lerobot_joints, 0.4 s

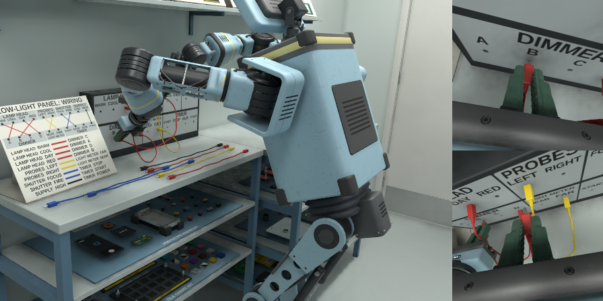R joints 134 8 -105 88 73 -65 -88, 603 46 1080, 63 14 -77, -1 -98 -18, 11. L joints 127 37 -126 100 40 -49 -87, 652 217 935, 74 0 -68, 0 -100 0, 11. Torso joints 436. Base. Camera -548 1256 1338, 55 -79 -27, -81 -58 5
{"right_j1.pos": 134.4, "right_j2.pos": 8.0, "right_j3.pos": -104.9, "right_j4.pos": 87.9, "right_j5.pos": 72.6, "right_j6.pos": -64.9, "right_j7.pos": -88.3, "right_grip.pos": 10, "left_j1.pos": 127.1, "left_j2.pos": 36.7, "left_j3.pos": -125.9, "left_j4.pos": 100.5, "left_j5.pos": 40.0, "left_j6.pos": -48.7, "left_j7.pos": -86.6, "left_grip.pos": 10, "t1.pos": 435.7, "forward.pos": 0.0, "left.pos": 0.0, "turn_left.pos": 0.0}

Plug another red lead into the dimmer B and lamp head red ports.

{"right_j1.pos": 134.3, "right_j2.pos": 8.0, "right_j3.pos": -104.9, "right_j4.pos": 87.5, "right_j5.pos": 72.7, "right_j6.pos": -64.7, "right_j7.pos": -88.7, "right_grip.pos": 0, "left_j1.pos": 126.6, "left_j2.pos": 35.3, "left_j3.pos": -125.7, "left_j4.pos": 97.1, "left_j5.pos": 41.4, "left_j6.pos": -47.1, "left_j7.pos": -88.1, "left_grip.pos": 0, "t1.pos": 435.6, "forward.pos": -0.1, "left.pos": 0.0, "turn_left.pos": 0.0}
